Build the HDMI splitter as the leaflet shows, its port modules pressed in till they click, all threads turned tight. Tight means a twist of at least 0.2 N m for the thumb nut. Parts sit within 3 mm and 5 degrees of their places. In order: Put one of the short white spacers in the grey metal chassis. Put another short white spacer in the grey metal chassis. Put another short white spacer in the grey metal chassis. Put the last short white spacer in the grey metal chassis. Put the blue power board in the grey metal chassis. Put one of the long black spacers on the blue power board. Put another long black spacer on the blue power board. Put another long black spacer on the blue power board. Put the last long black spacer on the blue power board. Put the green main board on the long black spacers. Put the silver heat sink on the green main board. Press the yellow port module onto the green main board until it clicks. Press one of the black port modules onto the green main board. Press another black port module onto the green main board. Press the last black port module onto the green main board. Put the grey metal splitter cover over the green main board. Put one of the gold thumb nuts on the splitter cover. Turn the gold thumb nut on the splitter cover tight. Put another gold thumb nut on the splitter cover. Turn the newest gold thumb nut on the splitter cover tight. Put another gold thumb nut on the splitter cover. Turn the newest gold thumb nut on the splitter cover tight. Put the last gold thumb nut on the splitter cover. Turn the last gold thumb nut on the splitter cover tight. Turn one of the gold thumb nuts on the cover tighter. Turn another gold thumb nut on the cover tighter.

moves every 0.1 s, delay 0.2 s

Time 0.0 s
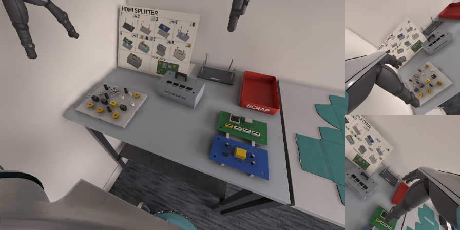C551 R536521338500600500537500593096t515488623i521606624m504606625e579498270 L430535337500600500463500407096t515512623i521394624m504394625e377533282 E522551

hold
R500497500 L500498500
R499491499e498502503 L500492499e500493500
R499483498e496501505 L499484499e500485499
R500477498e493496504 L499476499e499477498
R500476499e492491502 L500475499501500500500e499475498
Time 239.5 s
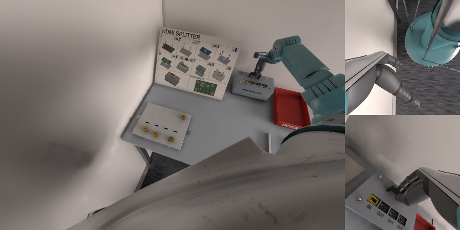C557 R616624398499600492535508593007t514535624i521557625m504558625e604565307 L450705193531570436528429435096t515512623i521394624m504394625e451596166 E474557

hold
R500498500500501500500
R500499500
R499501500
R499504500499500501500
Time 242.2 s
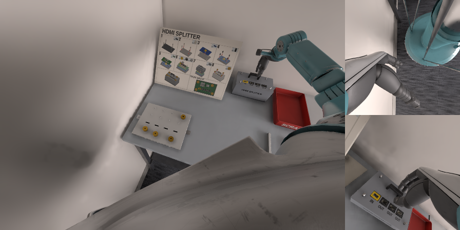C557 R614619394499600491536509593023t515527625i521566625m505566625e610563303 L450705193531570436528429435096t515512623i521394624m504394625e451596166 E474557

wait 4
R501500500
hold
hold
hold
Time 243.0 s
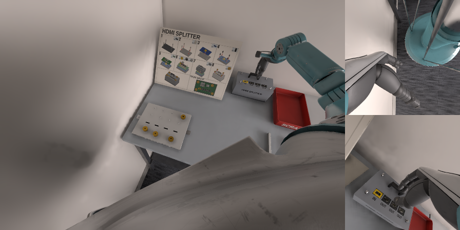C557 R614619393499600491536509593023t515527625i521566625m505566625e611563301 L450705193531570436528429435096t515512623i521394624m504394625e451596166 E474557

Rt500499500i500502501m500499500
Rt500491501i499512502m500493496
Rt500477502i497526502m500482478
Rt500466499i495534498m501480462
Rt500469497i495528496m503485461
Rm502496472
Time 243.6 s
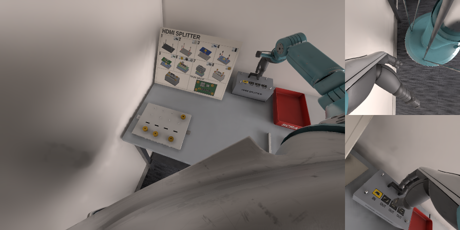C557 R614619393499600491536509593029t515523625i521573627m504562622e611563301 L450705193531570436528429435096t515512623i521394624m504394625e451596166 E474557

Rm500498488
Rm500500494
hold
R495500498t500510502i500495502
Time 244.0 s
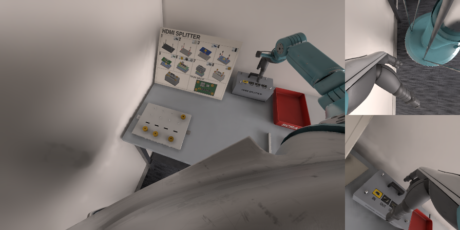C557 R614619393499600491536509593070t515489623i515605624m507544577e611563301 L450705193531570436528429435096t515512623i521394624m504394625e451596166 E474557

R486498493t500516502i500489502
R475495487501500500500t501516501i500489501
R463493481t500511500i500488500
R455492478501500500500t500509500i500490500
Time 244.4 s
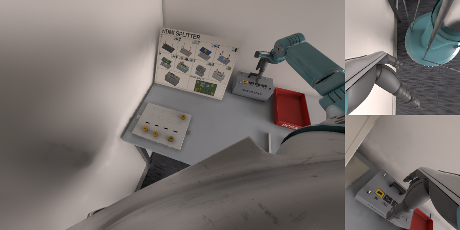C557 R611619391499600491536509593061t515496625i515600625m506543575e612563300 L450705193531570436528429435096t515512623i521394624m504394625e451596166 E474557

R451493476501500500500t500511500i500488500
R450495475501500500500t500513500i500488500
R449497474501499500500i500489500
R449498475t500498500i500499500
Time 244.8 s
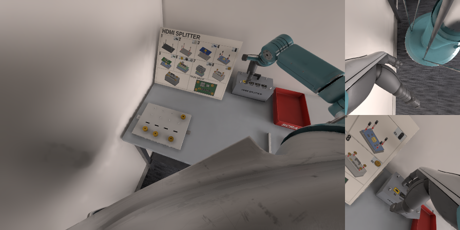C557 R594616383499600494536506593039t515510625i515586626m506543575e615563296 L450705193531570436528429435096t515512623i521394624m504394625e451596166 E474557

R449500475t500504499i500494499m500500498
R449502475501500500500t500500499i500497500m500500499e485518505
R449504475t500504500i500495500
R450507475501499500500t500502500
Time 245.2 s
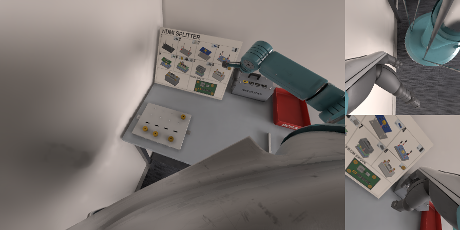C557 R573615372500600495535505594029t515516625i515577625m506543574e612569295 L450705193531570436528429435096t515512623i521394624m504394625e451596166 E474557

R450510475t501510499i501491499m500500498
R451512476501500500500t501500500i500499500m500500501
R451514476501500500500t500507499i500492499m500500499
R452518476501499500500t499497500i499503500m500500502
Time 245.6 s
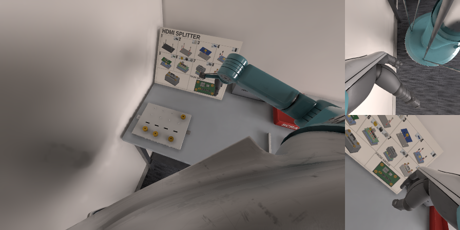C557 R551618361500600497534503594020t515522624i515571625m506543573e602579297 L450705193531570436528429435096t515512623i521394624m504394625e451596166 E474557

R453522477
R457523479501500500500t500497501e468519496
R464523482501500500500e473515496
R472520486
